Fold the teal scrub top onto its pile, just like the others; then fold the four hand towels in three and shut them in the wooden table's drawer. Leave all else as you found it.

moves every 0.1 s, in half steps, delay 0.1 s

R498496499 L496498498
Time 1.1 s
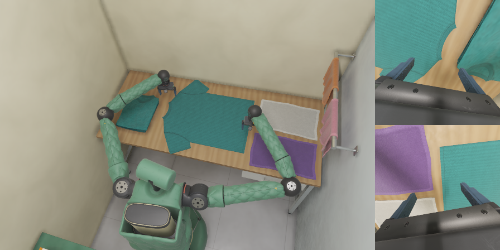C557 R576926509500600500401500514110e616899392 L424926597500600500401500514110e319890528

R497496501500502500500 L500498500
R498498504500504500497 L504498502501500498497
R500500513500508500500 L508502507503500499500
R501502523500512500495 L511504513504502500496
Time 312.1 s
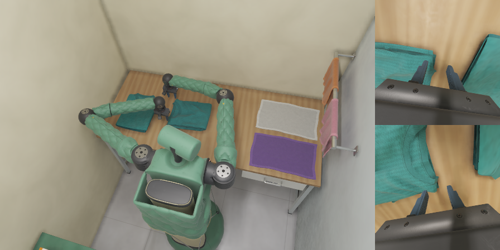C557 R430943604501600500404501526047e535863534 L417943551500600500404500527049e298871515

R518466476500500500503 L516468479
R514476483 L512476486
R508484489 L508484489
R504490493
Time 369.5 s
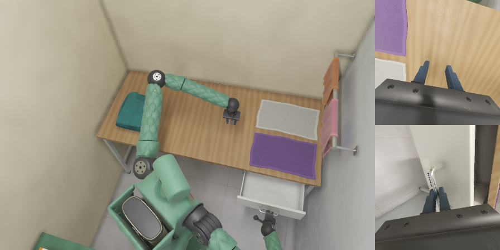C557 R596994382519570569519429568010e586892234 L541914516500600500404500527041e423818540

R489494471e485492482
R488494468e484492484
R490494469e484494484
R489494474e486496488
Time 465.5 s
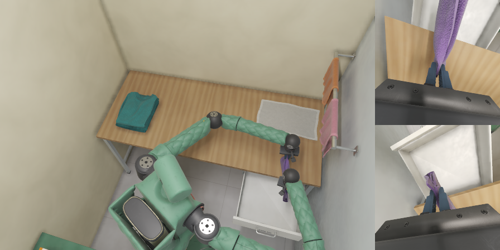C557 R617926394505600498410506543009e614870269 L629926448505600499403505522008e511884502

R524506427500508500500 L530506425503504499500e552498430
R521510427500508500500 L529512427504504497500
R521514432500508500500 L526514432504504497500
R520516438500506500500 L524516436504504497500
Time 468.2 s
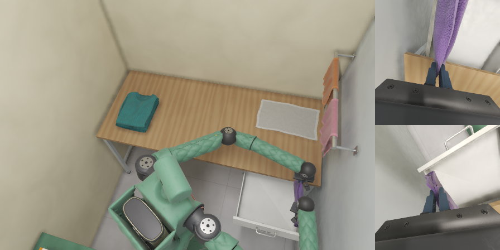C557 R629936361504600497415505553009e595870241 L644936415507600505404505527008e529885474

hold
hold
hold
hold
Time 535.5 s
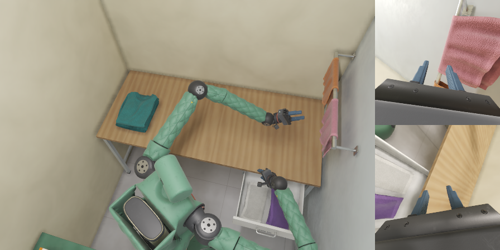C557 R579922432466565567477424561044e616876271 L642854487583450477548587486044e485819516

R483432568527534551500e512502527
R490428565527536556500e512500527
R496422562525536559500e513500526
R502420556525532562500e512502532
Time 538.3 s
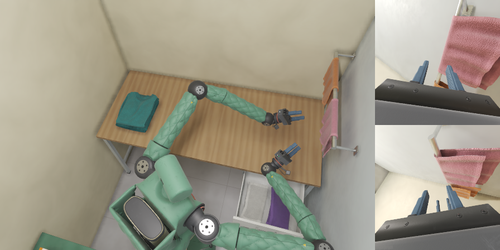C557 R630865441577451541552585505044e626866301 L642854487583450477548587486044e485819516

R507504479518508510500e504502518
R505500482514506508500e502502517
R503498486511506506500e502502517
R501500489509504505500e503502511
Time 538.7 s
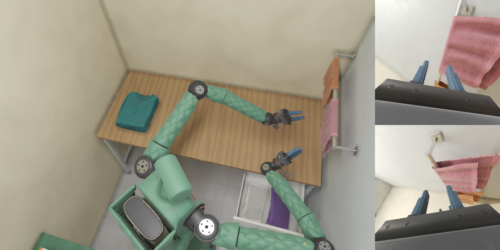C557 R632866436582452531546588513044e626866303 L642854487583450477548587486044e485819516

R498498495505502503500e502500513
hold
hold
hold
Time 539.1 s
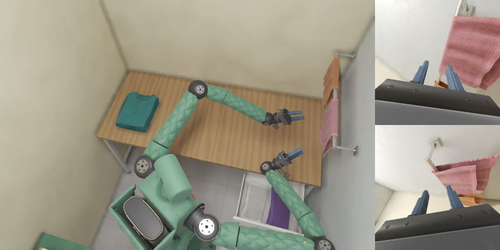C557 R633866436584453528544588515044e626865303 L642854487583450477548587486044e485819516

R496496498
hold
R495500502501500498500 L496502503e511534506
R493508508502500496500 L492512510499498497500e505558521
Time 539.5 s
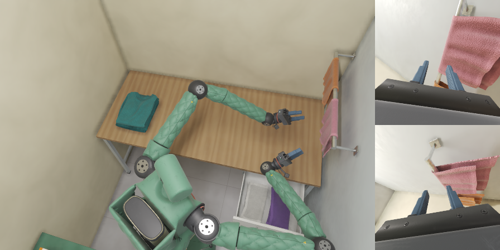C557 R633866435584453528545588515044e626866303 L642854487583450476548587486044e485820517

R493522517501502494500 L488532523498494495500e500590537
R493534526503502490500 L485550535499492490500e497620546
R493544530504500489500 L482564541498492487500e499636543
R493550530503500486500 L480568544498492487500e503618529
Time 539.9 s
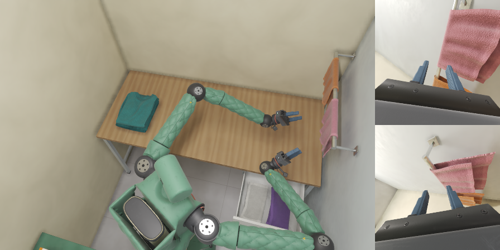C557 R632874440581447526550585517044e627870311 L640865494581445482554583488044e481841527

R491548529503500486500e504542550 L480564541498490487500e510588510
R490548526505500487500e501568544 L479564539498490487500e518578501
R489550528505500487500e497590539 L480570541498490487500e517582498
R493550530503500486500e492596535 L480568544498490487500e518582496
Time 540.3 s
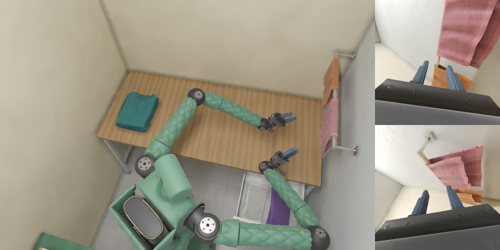C557 R630886446575438524559579519044e628882319 L636880503577437488562578491044e481857530

R492548532503500486500e489592533 L480566544498492487500e518578492
R490550531505500487500e485594535 L479566543498492487500e519580490
R490542526504500489500e485582528 L483556536497492489500e518570487
R493528517502500492500e487560520 L488538523498494492500
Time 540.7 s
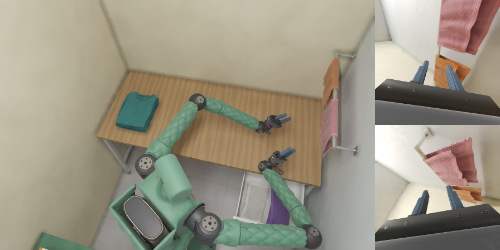C557 R629897454568430522566572522044e625901324 L632896513571430494570572494044e482870530

R494512506500500496500e492532514 L492516510500496496500
R495502502e496516511 L495502502
hold
hold
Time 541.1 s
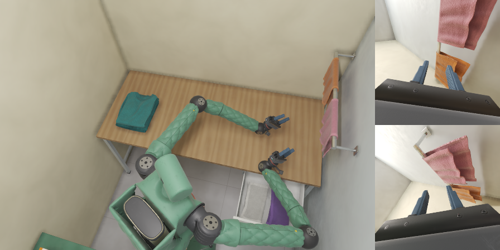C557 R629898454567429522567571522044e624904324 L632897513571429495570571496044e483872529

hold
L497498501
hold
B502501497
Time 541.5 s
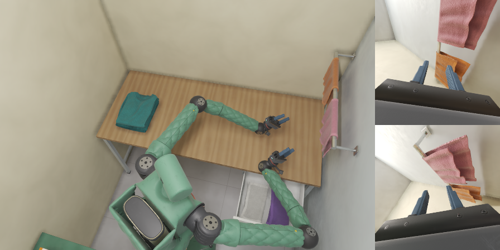C557 R629899454568430522567571522044e624904324 L632897514571429495570571495044e483872529

L496496500 B506503493
B511506488
B515508485
B519509481
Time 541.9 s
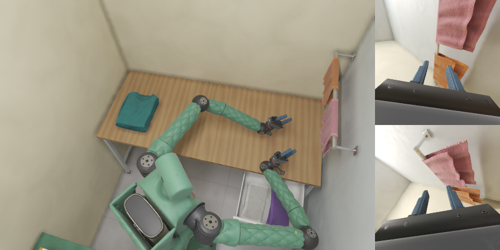C557 R633899452568430520568571520044e624904323 L638897512571429493570571493044e490873532

B523510478
B525512476
B525512475
B526512473
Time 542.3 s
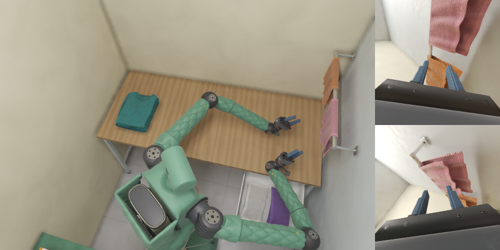C557 R644899449570430515569571515044e625904320 L653898508570429488569571488044e506872539

B525512475
B524512476
B520510479
B518508482
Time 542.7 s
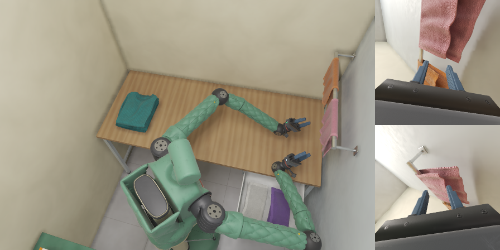C557 R655899444570430509570571509044e626904317 L669898502569429482568571483044e523872544

B514506487
B509505491
B504503495
hold
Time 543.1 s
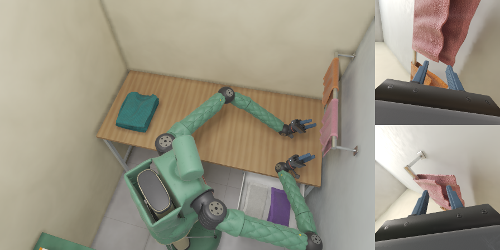C557 R658899442571430507570571508044e626904316 L673898500568429481568571481044e530872546

hold
hold
hold
hold
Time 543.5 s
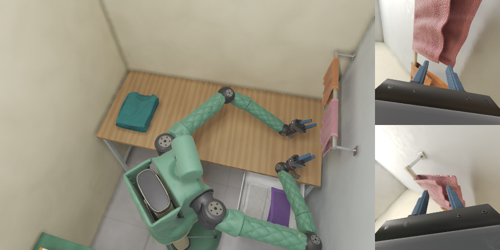C557 R658899442571430507570571508044e626904316 L673897500568429481568571481044e530872546

hold
hold
R502496501 L501496498
R509498500 L508498498
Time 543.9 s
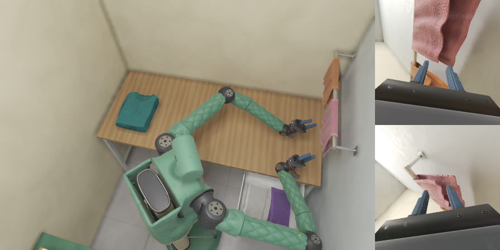C557 R659899443571429507570571508044e626904316 L674897500568429481568571481044e530873546

R520502502 L521500495
R529504502 L529500493
R535502503 L534498491
R535500503 L536498492e539524453
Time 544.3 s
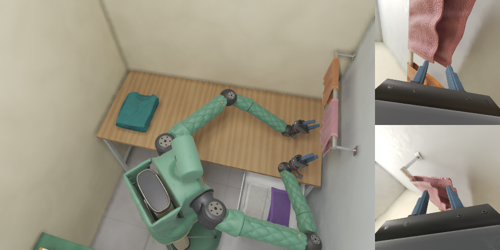C557 R666900443571429507570571507044e626905317 L681898498568429481568571481044e535875541

R532496504 L533496493e537522454
R530494503 L531494490e537526454
R532492504 L532494492e535528453
R532490504 L531492490e532528454
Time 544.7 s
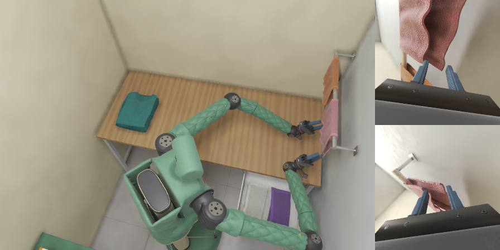C557 R674899444570429507570571508044e627904318 L689898497568429481568571481044e540877534

R527486505 L524488493e527522460
R519484503 L517484493e524518465
R508478502 L508476498e519510474
R499476502 L498474499e514508483
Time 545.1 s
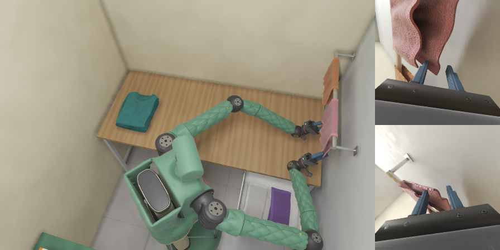C557 R678897444571429507570571508044e627902318 L693895495568429481568571481044e543877531

R497470501 L496470500e509504487
R497470501 L496470503e509502487
R497476501 L497474501e510506485
R497482501 L497482501e514510483
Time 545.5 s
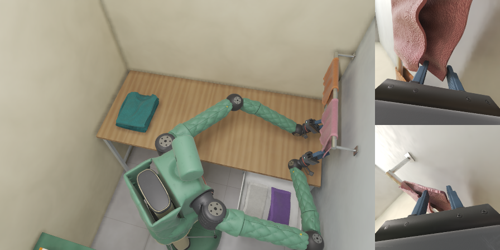C557 R678892444571430508570571508044e628900318 L693890495568429481568571481044e542874532

hold
hold
hold
hold
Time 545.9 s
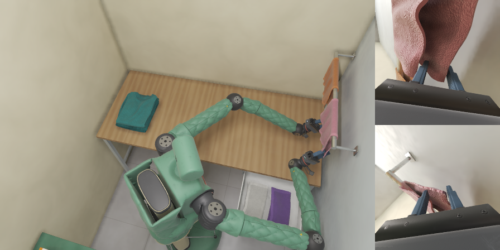C557 R678891444571430507570571508044e628900318 L693889495568429481568571481044e542873532

hold
L495496502
hold
R496496503
hold
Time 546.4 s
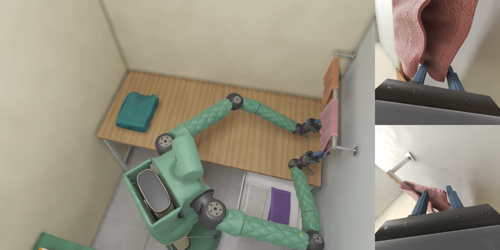C557 R678891445571430507570571508044e628900318 L693889496568429481568571481044e542873532

hold
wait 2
R500498500500498500492 L497496501498500499492
R502498501500498500490 L500498500498500499490
R502498501500500500490 L503500499500500500490
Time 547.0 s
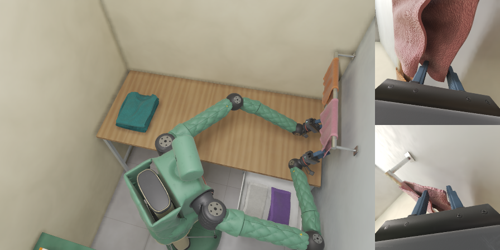C557 R678891445571430508570571508043e628900317 L693889496568429481568571481034e543873532

R502498501501500498490 L503500499500500500490
R502500501501500498490 L501498498
R504500502498500499490e503500515 L501498498500500500490
R502498501498500499490 L501498498500500500490
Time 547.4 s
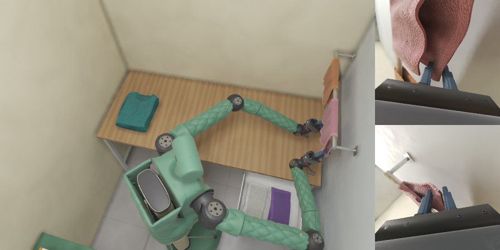C557 R680892445570429508570571508024e628900318 L695890495568429481568571481024e543874531

R502498501500500500485 L501498498500500500490
R502500501 L501500498500500500490
R504498502500500500495 L503498499500500500491
R504500502 L503500499500500500493
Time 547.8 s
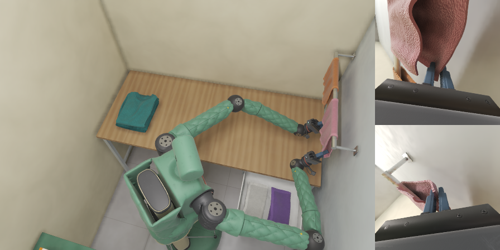C557 R681892445570429508570571508003e628899318 L696890495568429481568571481009e544875529

L501498498500500500495
R499498502 L498498499
hold
hold
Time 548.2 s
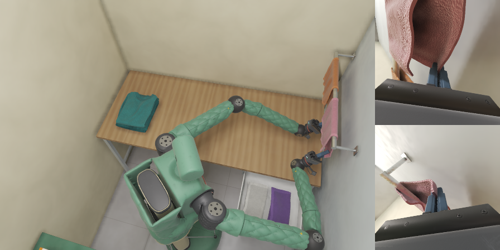C557 R682893445570429508570571508003e628900319 L696891495568429481568571481003e545875529

hold
hold
hold
hold
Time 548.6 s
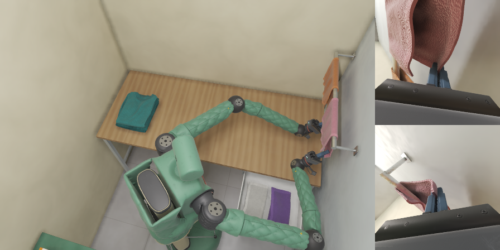C557 R682893445570429508570571508003e628900319 L696891495568429481568571481003e545875529

hold
hold
hold
hold
hold
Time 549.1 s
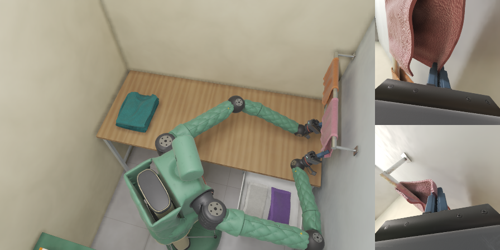C557 R682893445570429508570571508003e628900319 L696891495568429481568571481003e545875529

hold
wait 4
R495496502 L495496502
R492496502499500502500 L492496502502500501500
R487496502500500504500 L487496502503500504500
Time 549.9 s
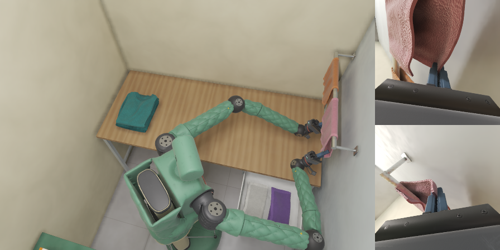C557 R681893445571430508570571508003e628900319 L696891495569430481567572481003e544875529

R485496503499500506500 L482496504502500505500
R481494506500498509500 L478496506502500508500
R477494505499498511500 L476496507503500511500e491486513
R472494505498498512500 L470496509504500514500
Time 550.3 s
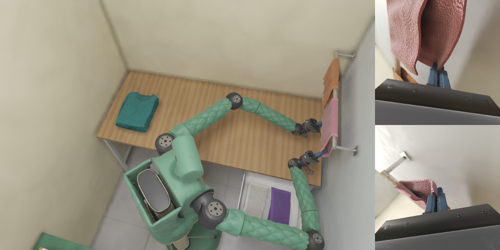C557 R678893446575435509565576508003e628900318 L692891496573435480563576482003e540870535

R468490508499498515500 L466494509504500514500
R465488510498498517500e502496508 L463492514505500516500
R459488512498498520500 L461492513506500519500
R458484511497498521500 L458488514507500520500
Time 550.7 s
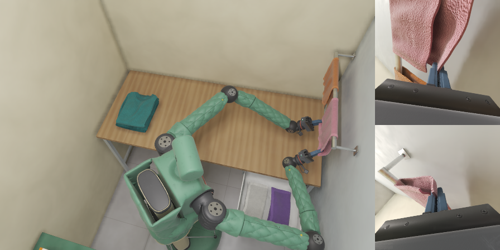C557 R669891448584447512553585507003e628899317 L684890498582447478551585486003e532862544

R457484513497498521500 L455486512507502520500e469456528
R458482511497496521500 L456484514506502522500e467454527
R458482511496496523500 L456486514508500523500e458470534
R456480510497498526500 L456484514507502524500e451482539
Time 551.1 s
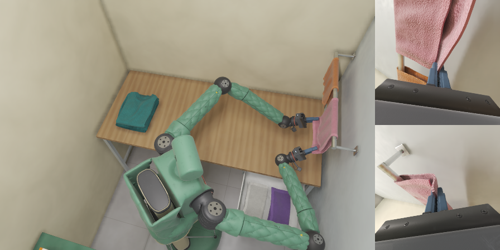C557 R661888450591462515537593506003e628898317 L675888501589462475537593490003e520851553

R457478513497498526500 L457480513509504525500e452472533
R457474513498496529500 L457474513511504526500e455448523
R456468510498496529500 L457470513511506529500e458430514
R456464510498496529500 L458464511510506531500e463412500
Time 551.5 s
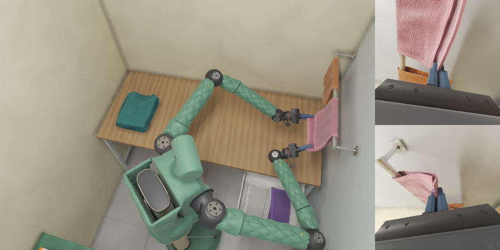C557 R653883452596480518520598505003e629895320 L667883504594480471519598495003e508838560

R456464510498496529500 L457462513510504531500e462418498
R456460510497498530500 L457460513510504528500e460430499
R457460513497498530500 L456460514510506528500e459440500
R456462514497496530500 L456460514511506529500e457452504
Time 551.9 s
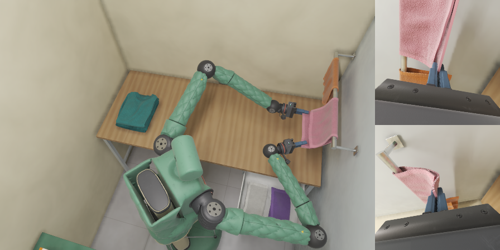C557 R644875454598502520497600503003e631892326 L658876506594503467498600501003e496819560

R455464512498496529500 L456462514510504531500
R454464509499500527500 L455462512511504529500
R454462509501502528500 L457462508511504526500
R458462511501504528500 L458462509512504525500
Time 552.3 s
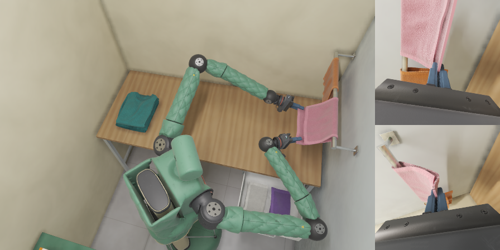C557 R633867456594525521474596502003e633889335 L648867509590528465474596510003e484809561

R459464512500504525500e509480550 L460464510512504525500
R465470510500502521500e509432525 L466468513509502521500
R469472506502502517500e509396505 L470474509507502517500e488554530
R471474503502504517500e506396501 L471474503507502515500e501546519
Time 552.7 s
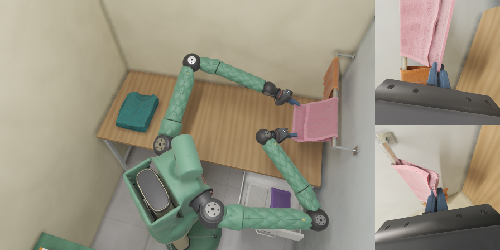C557 R627862459591537519462592503003e634874342 L642862512584542466461591516003e476814567

R467476502500504521500e501410507 L466476504508502518500e495528513
R460472506500502525500e498412512 L461472508509504521500e494508506
R454476509502502526500e495422518 L456476510510504524500e495500502
R453482511502504526500e495440522 L453482511510502524500
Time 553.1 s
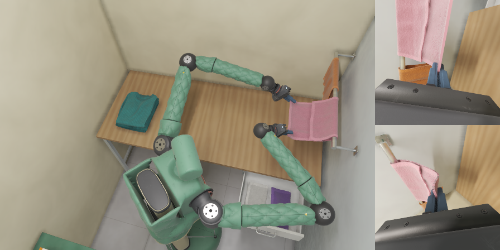C557 R618857461583554517445583504003e634854345 L632857514575558468446581523003e470813568

R451484510502506526500e495450527 L451486514510500524500
R450488512504506525500e494456524 L453488515510500524500
R448490512504506525500e493460526 L451490514511498522500
R447490510504508525500e493464526 L449490513509498521500
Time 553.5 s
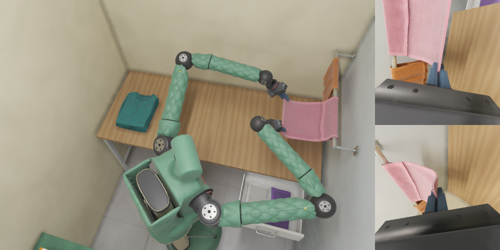C557 R608855463574566515432573508003e632842350 L623855517565571473435571527003e465807567

R446490511505508523500e491460525 L447490514509498521500
R445492513505506523500e490462522 L447492514509498521500
R448494512505506521500e490462518 L450494512508498518500
R453496511503506520500e488458514 L456496510507498517500
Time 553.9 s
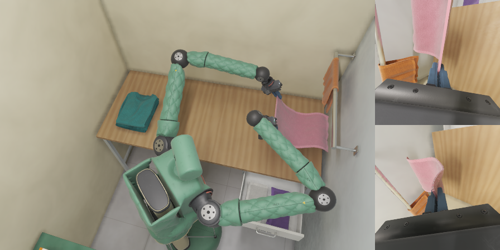C557 R596854467561578513421560514003e629832355 L610854521554582479424558530003e459803566

R461496508502504517500e487460507 L461496508507498515500
R465496506503504515500e488462500 L467498507507498513500
R473498503503504511500e490470501 L473498503503498511500
R477496504502502508500e494478503 L478496502504498509500
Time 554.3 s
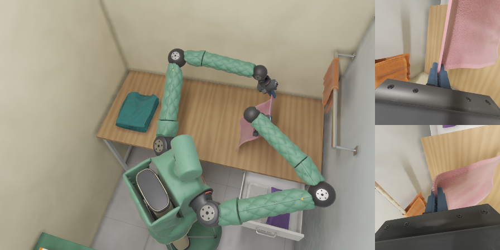C557 R589853468555583512417552517003e626822356 L604853522547586482419550531003e456800565

R483498502502502508500e495486502 L484498500503500506500
R489498499e494486499 L489498499
Re498496499
R497496496
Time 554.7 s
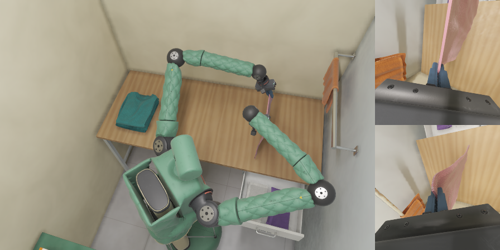C557 R587854469552585513415549519003e624817355 L602854523545588483418548531003e454799565

R497496496
hold
hold
hold
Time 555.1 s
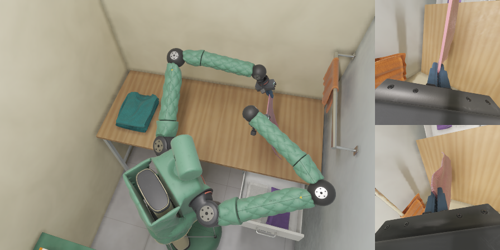C557 R587854469552585513415549519003e624817355 L602854523545588483418548531003e455799565

hold
R499498493 L501496494
L502496492
hold
